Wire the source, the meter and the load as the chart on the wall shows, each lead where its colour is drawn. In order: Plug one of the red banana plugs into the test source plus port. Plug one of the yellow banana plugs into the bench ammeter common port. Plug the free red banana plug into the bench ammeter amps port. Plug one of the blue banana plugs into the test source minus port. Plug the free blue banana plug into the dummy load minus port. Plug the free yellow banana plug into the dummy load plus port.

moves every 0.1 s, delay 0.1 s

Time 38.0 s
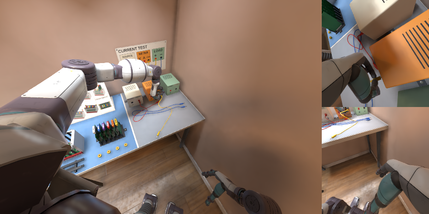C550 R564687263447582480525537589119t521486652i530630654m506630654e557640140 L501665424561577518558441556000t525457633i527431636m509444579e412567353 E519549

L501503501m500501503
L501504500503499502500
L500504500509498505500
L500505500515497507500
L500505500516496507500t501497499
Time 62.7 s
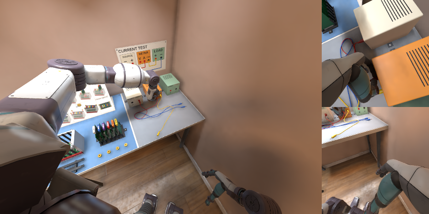C550 R564687263447582480525537589119t521486652i530630654m506630654e557640140 L491668424550576541564435542000t523454633i530430636m509444578e402565350 E519549

L507502488511498505500i499499500
L507502487513497506500t498500499i499498500
L505500492509498504500t500501500
Lt500503500i499496500m500501501
Lt501507501i499493500m500501506
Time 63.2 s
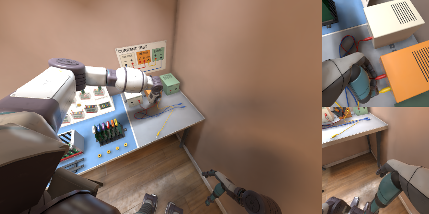C550 R564687263447582480524537589119t521486652i530630654m506630654e557640140 L492668420542572555568434533000t521455632i528428636m509444578e402565350 E519549

Lt502507501i499493500m500502509
L500500500m500501510
Lm500500507
L501499500t501501500m500500505
Lm499500503
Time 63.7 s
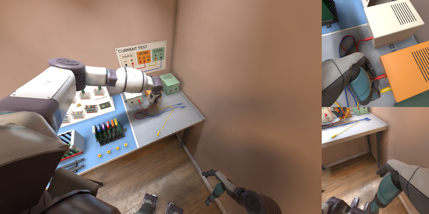C550 R564687263447582480525537589119t521486652i530630654m506630654e557640140 L492668420542572555568434533009t523462633i526421636m509446588e402565350 E519549

hold
Lm500500501
hold
hold
L501494490
L503489479500501500500
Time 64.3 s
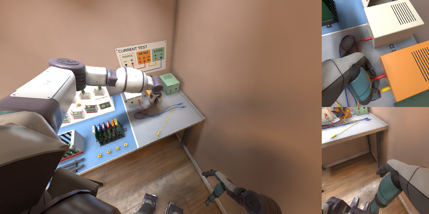C550 R564687262447582480524537589119t521486652i530630654m506630654e557640140 L493668420542572555568434533010t524463633i526420636m509446592e402564350 E519549

L511483471499504501500e496489500
L521482468498509503500e504487504
L526485476496518506500
L527491485493527510500
L528493493494532512500
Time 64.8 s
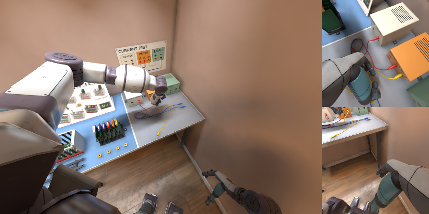C550 R564687263447582480524537589119t521486652i530630654m506630654e557640140 L502660406547577543577440521010t524463633i526420636m509446592e402559351 E519549

L528495496496533513500
L529498496497532513500
L531497497499532513500e537487512
L531500499501532513500
L532501500503533513500
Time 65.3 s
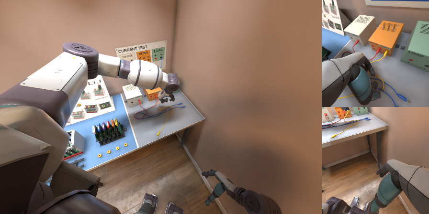C550 R564687263447582480524537589119t521486652i530630654m506630654e557640140 L517659402543590510588461472010t524463633i526420636m509446592e419553357 E519549

L531504500504532513500
L529504501506532512500
L526506501508532510500
L524507501509532509500
L519508501509529508500e518493502
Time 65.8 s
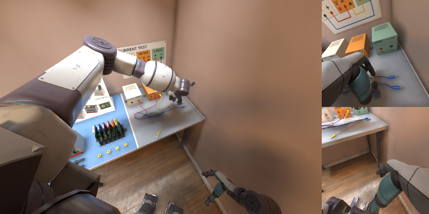C550 R564687263447582480524537589119t521486652i530630654m506630654e557640140 L532662402523597499560485422010t524463633i526420636m509446592e437550361 E519549

L515509500509526506500e513495501
L512512500507519503500e508501500
L508514500505512501500
L504510500502506500500
hold
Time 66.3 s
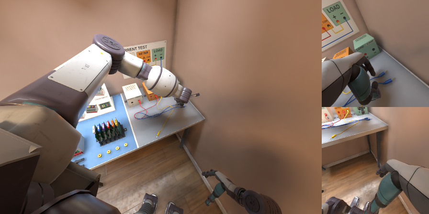C550 R564687263447582480524537589119t521486652i530630654m506630654e557640140 L539668402514599504528500404010t524463633i526420636m509446592e445549361 E519549

hold
hold
hold
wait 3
L499501500
hold
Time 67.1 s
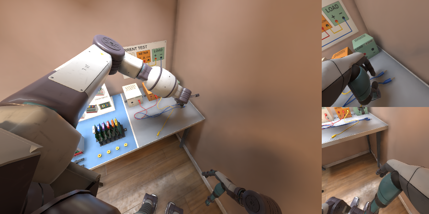C550 R564687263447582480524537589119t521486652i530630654m506630654e557640140 L539668402515599504528500404010t524463633i526420636m509446592e445549361 E519549

L500500500
hold
L505503499497498499500
L513509497490495497500
L519513495486493495500
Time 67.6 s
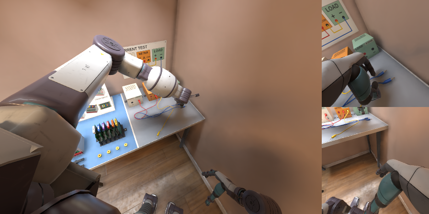C550 R564687263447582480525537589119t521486652i530630654m506630654e557640140 L540668402515599503529498404010t524463633i526420636m509446592e445550361 E519549

L521513495485493494500
L516512496485494495500
L508510499486497495500
L500508503490500496500
L495506507
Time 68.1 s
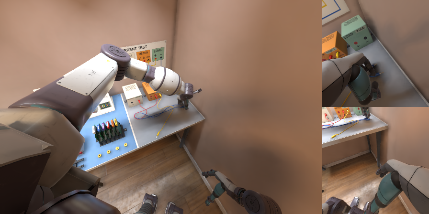C550 R564687263447582480524537589119t521486652i530630654m506630654e557640140 L549675399525594478537470412010t524463633i526420636m509446592e449558360 E519549

L496506508504500501500
L497509507513500505500
L499511504519500508500i499500499
L499513503522500509500i499498500
L499511503518500507500
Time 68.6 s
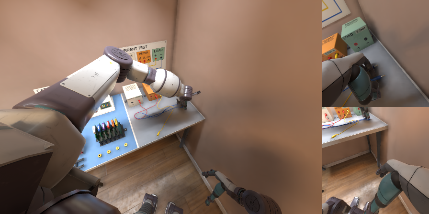C550 R564687263447582480525537589119t521486652i530630654m506630654e557640140 L547678403522597486537479410009t524463633i527422635m509446592e453559360 E519549

L498508503i499496501
L499503502t500497501i500503501
Lt500496501
Lt500496501i500504501
Lt500497500i501505500
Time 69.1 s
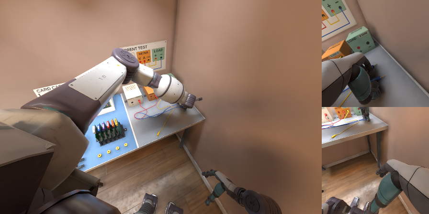C550 R564687263447582480525537589119t521486652i530630654m506630654e557640140 L547681405514599505538500408006t524461633i526423635m509446592e458561360 E519549

Lt500498500i501505500
Lt500498500i501505500
L499503500501500500500t500498501i500504501
Lt500502501i500499501
Lt500500499i500501499
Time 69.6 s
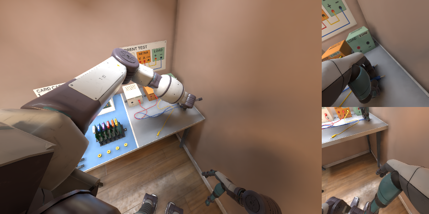C550 R564687263447582480524537589119t521486652i530630654m506630654e557640140 L546681405514599506538500408000t524458633i527429635m509446592e458561360 E519549

Lt500497499i500503498m500500496
L500503500t500496499i500505498
Li501504498m500500496
Lt501495499i501505499m500500496
Lm500500496
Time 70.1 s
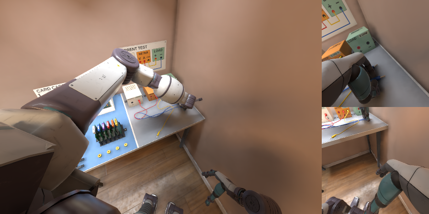C550 R564687263447582480524537589119t521486652i530630654m506630654e557640140 L546681405514599506538500408000t524457632i527430634m509446589e458561360 E519549

Lm500500496
Lt501494499i501505498m500500496
hold
L499500500m500500496
L499495500
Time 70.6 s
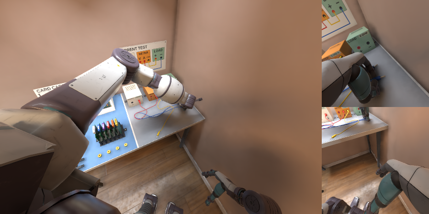C550 R564687263447582480525537589119t521486652i530630654m506630654e557640140 L546681405514599506538500408000t524456632i528431635m509446582e458561360 E519549

L498487500
L496479499m500499498
L486475495499498500500
L473473490498494499500e473477503
L460475488495487498500e464479502
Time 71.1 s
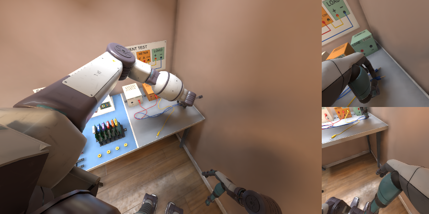C550 R564687263447582480524537590119t521486652i530630654m506630654e557640140 L543673403514599506540500408000t524456633i528431635m509445578e453555360 E519549

L452480486491478496500e459486500
L446486485488471494500
L443489484488469493500
L440492482489469492500
L438496481490469492500
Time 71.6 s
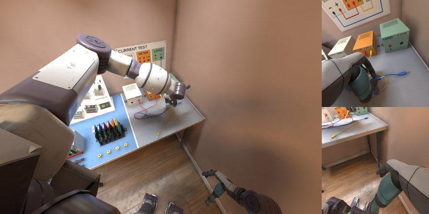C550 R564687263447582480525537590119t521486652i530630654m506630654e557640140 L521663397521598500568485429000t524456633i528431635m509445578e429548360 E519549

L437498481492469491500e436501481
L436500481493469489500e434502476
L437502481494469488500e432503470
L438505481495469488500
L441506483497469488500
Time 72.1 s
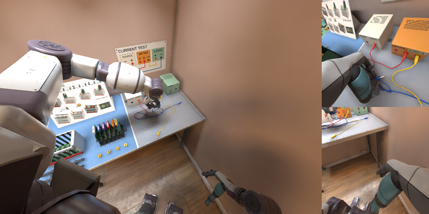C550 R564687263447582480525537590119t521486652i530630654m506630654e557640140 L489661386539592504590462480000t524456633i528431635m509445578e393549348 E519549

L446508484499469487500
L453509486500470488500
L462509490501473489500
L471511494502479492500
L478513499502486495500e484501484
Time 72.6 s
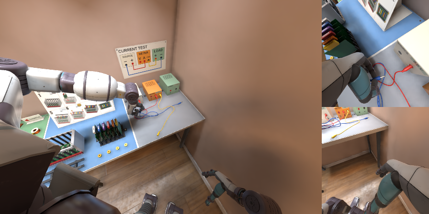C550 R564687263447582480525537590119t521486652i530630654m506630654e557640140 L459665379551580531573440533000t524456633i528430635m509445578e365553327 E519549

L486511502501493497500
L494505501
hold
L500500500
hold
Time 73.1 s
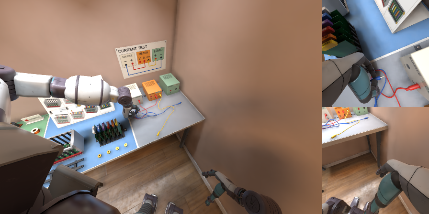C550 R564687262447582480525537589119t521486652i530630654m506630654e557640140 L452668379551576540564436541000t524456633i528430635m509445578e359553321 E519549

hold
L495497509494499498500
L490494518489499496500
L487493525487500494500
L486494527487501494500
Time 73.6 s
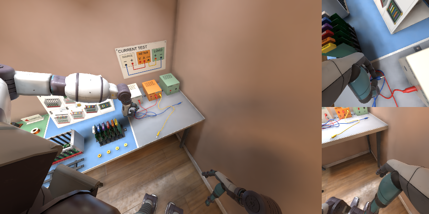C550 R564687263447582480525537590119t521486652i530630654m506630654e557640140 L450667382553578534562437547000t524456633i528430635m509445578e360553322 E519549

L487494526489501495500
L490496522492500496500
L493498516495500498500
L494499512
L496499508
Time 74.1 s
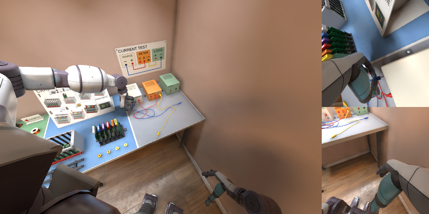C550 R564687262447582480525537589119t521486652i530630654m506630654e557640140 L444665394559578520558442557000t524456633i528430635m509445578e363553325 E519549

L497500505
L498502504
L500503503
L501503502
L501503500501499500500
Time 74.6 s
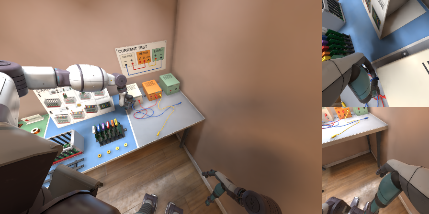C550 R564687262447582480524537589119t521486652i530630654m506630654e557640140 L443665397559578519558442558000t524456633i528430635m509445578e364553326 E519549

L501504499507498503500
L500505499513497506500e496495496
L500505500516497508500
L501504501516497507500
L501504501510497504500
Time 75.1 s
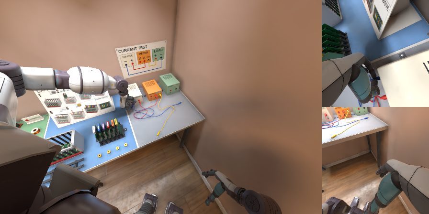C550 R564687263447582480525537590119t521486652i530630654m506630654e557640140 L443667398554578531559438552000t524456633i528430635m509445578e363552325 E519549

hold
hold
hold
Lt502493496i501507496m500500501
L499500501t503485492i502514492m500500503
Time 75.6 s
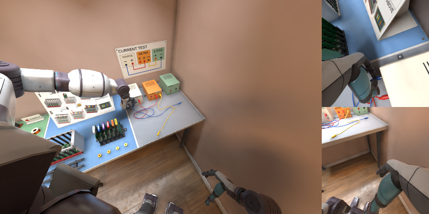C550 R564687263447582480525537589119t521486652i530630654m506630654e557640140 L443668399549576542561436546000t524456633i528430635m509445578e362553325 E519549

L498501503t504478487i504521486m500500502
L497501505t504478487
L496500507t505477487i505521487m500500499
L496500508t505477487
L496501507
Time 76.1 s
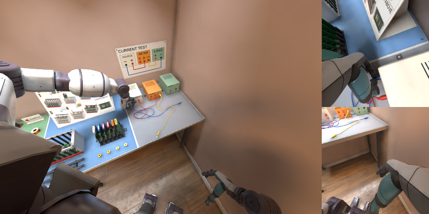C550 R564687263447582480524537589119t521486652i530630654m506630654e557640140 L443668400549576542561436546000t524455632i527431635m509445580e362553325 E519549

L496500507
L495500509
L495500511500500500500
L495501512
L495501511
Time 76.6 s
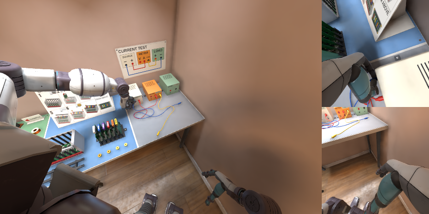C550 R564687263447582480524537590119t521486652i530630654m506630654e557640141 L441668402549576542561436546000t522454632i527431635m509445579e363553326 E519549

Lt506478487i505522485m500499499
hold
hold
L496500508
L496500507t508480489i505521487
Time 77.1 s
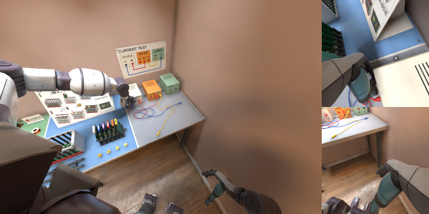C550 R564687263447582480524537590119t521486652i530630654m506630654e557640141 L441668403548577542561436546000t519454632i527431635m509444579e363553326 E519549

L498500504t508484491i504518489
L500500500t507488494i503514492m500500499
L501500498t506490495i502512493
L501500497500501500500t504493497i502508496
L502500495503500502500t500497499i500503499m500500501
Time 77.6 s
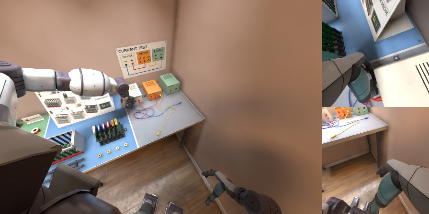C550 R564687263447582480525537589119t521486652i530630654m506630654e557640140 L442668402548576543561436546000t521455632i527431635m509444578e363553325 E519549

L504500491507499504500t499499500i500499500m500500501
L507500487511498505500t498500499
L508501487513497505500i500499500
L505500492509498503500t500501500i500499500
Lt502504501i499495500m500501505
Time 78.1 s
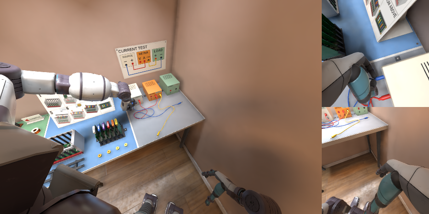C550 R564687263447582480524537589119t521486652i530630654m506630654e557640140 L443668399542572555565434538000t520455632i527430635m509444579e362554324 E519549

Lt503508501i499490500m500502509
Lt503508501i498489500m500502509
Lt502504501i499494500m500500507
Li500499500m500500505
L501497496t501500500m500500504
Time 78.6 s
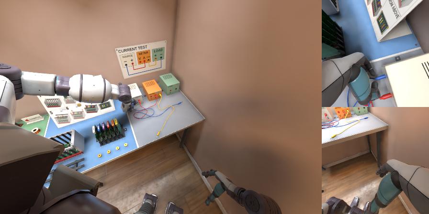C550 R564687263447582480524537589119t521486652i530630654m506630654e557640140 L444668398541571557565433536011t523463633i526419636m509446589e362554324 E519549

L503493489e497495498
L510489483
L524485481500501501500
L538484485498507503500
L549486495495516507500e530495529
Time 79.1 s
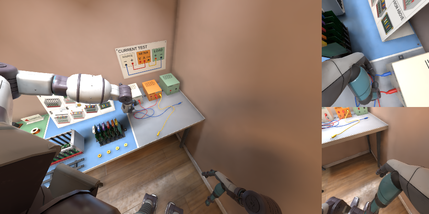C550 R564687262447582480525537589119t521486652i530630654m506630654e557640140 L449664391541571557566434536010t524463633i526420635m509446592e362553324 E519549

L554490505493523510500e543492538
L557492512493527512500e552492542
L557496514494528513500e557494541
L558497516495527513500e562495538
L559496518497526513500e565495534
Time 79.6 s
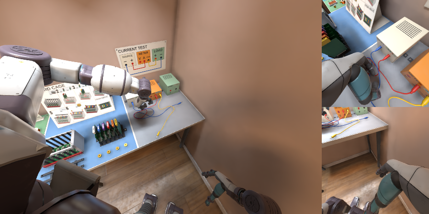C550 R564687262447582480524538589119t521486652i530630654m506630654e557640140 L477659392545584530586451510010t524463633i526420635m509446592e385550343 E519549

L559499518499526513500e567496529
L558503518501526513500e568497525
L557502520502526513500e569497519
L555506519503527513500e567499514
L552506518506528513500
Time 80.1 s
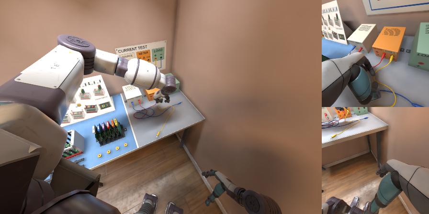C550 R564687262447582480524537589119t521486652i530630654m506630654e557640140 L508660401531595508590473466010t524463633i526420635m509446592e421548358 E519549

L545509515507527512500
L536509513507524510500
L527511511507520508500
L519514507506514504500
L511513504504507502500
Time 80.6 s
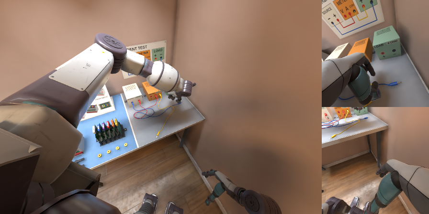C550 R564687263447582480524537589119t521486652i530630654m506630654e557640140 L529664409514599507570495429010t524463633i526420635m509446592e449548361 E519549

L503507503502502500500
hold
hold
hold
L500500499500500500500
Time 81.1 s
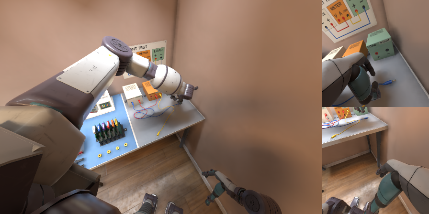C550 R564687263447582480525537589119t521486652i530630654m506630654e557640140 L533668411512599510563500422010t524463633i526420635m509446592e452551361 E519549

hold
hold
hold
L506508503
L513515507
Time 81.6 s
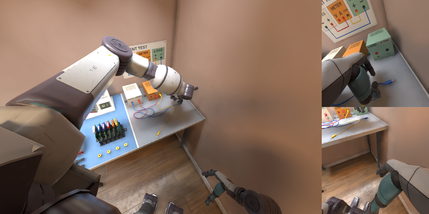C550 R564687263447582480524537589119t521486652i530630654m506630654e557640140 L533668411512599510563500422010t524463633i526420635m509446592e452551361 E519549

L516519508
L515517509
L508517506
L502517501
L499513500
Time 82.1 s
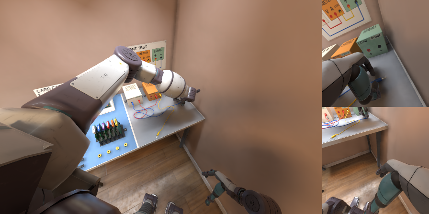C550 R564687263447582480524537589119t521486652i530630654m506630654e557640140 L540678415511599509563500422010t524463633i526420635m509446592e461559359 E519549

L499510500
L500507500
L501504500t500499500i500502500
Lt500497500i500505500
hold
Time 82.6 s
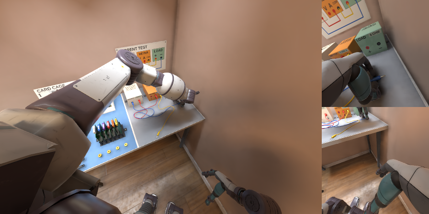C550 R564687263447582480525537589119t521486652i530630654m506630654e557640141 L540681415512599510563500422009t524463633i526421635m509446592e462562359 E519549

L500503500t500497500i500505500
Li500505500
Lt500498501
Lt500498501i500504501
Lt500497501i500504501
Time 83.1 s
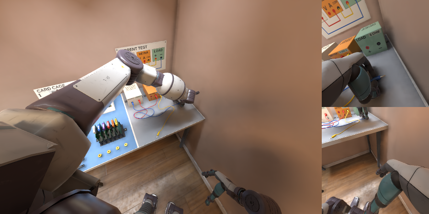C550 R564687263447582480524537589119t521486652i530630654m506630654e557640140 L540681415512599510563500422002t524459632i527428635m509446592e462562359 E519549

Lt500497501i500504501
Lt500501500i500501500
Lt501499499i501502498m500500499
Lt501496498i501504497m500500496
Lt501495498i501505497
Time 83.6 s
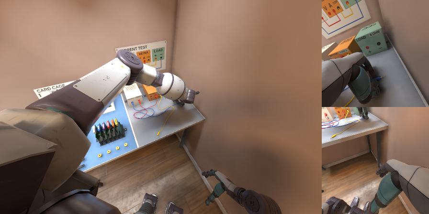C550 R564687263447582480524537589119t521486652i530630654m506630654e557640140 L540681415512599510563500422000t524458632i528430635m509446592e462562359 E519549

Lm500500496
Lt501495499m500500496
Lm500500496
hold
L500501500m500500496
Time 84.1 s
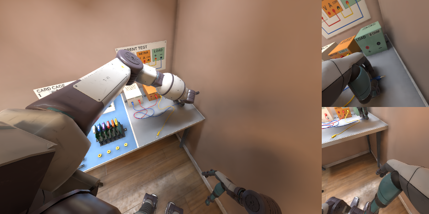C550 R564687263447582480525537589119t521486652i530630654m506630654e557640140 L540681415512599510563500422000t524457632i528431634m509446585e462562359 E519549

L500497499
L500491499m500500496
L500483500
L500477499500499500500t501495498i501505498m500499497
L499472497497494498500
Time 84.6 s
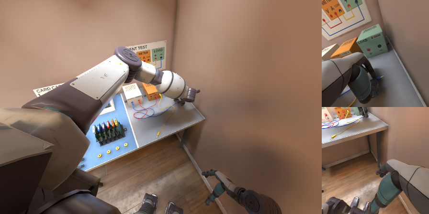C550 R564687263447582480525537590119t521486652i530630654m506630654e557640140 L540676414512599510563500422000t524457632i527431634m509446580e461559359 E519549

L498469496495487496500
L497473496492480494500
L497483495490474491500e494498501
L498489497490471489500
L501492499491471489500
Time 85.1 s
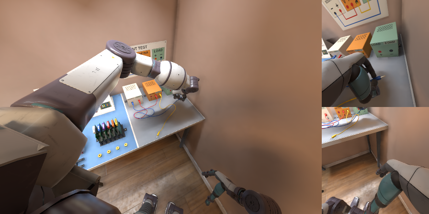C550 R564687263447582480524537589119t521486652i530630654m506630654e557640140 L539663412522598504584484448000t524457632i528431635m509445579e456553361 E519549

L503496501492471488500
L506499503494471487500
L508501508496471486500
L511504510497472486500
L513507512499472486500
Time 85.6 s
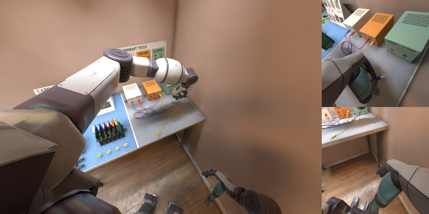C550 R564687263447582480525537590119t521486652i530630654m506630654e557640140 L542661414540591509592460496000t524457632i528431635m509445579e453559360 E519549

L514508512501472486500
L512509512502474487500
L509510511503477489500
L505512510503484492500
L502513509502490495500
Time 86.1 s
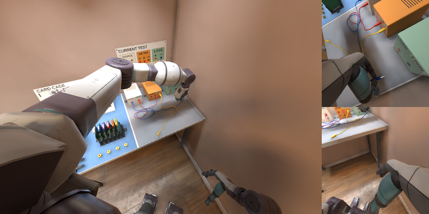C550 R564687263447582480525537589119t521486652i530630654m506630654e557640140 L549665421550580534571440537000t524457632i528431635m509445579e453568358 E519549

L500508506
L500503502501499499500
hold
L499501499500500500500
hold
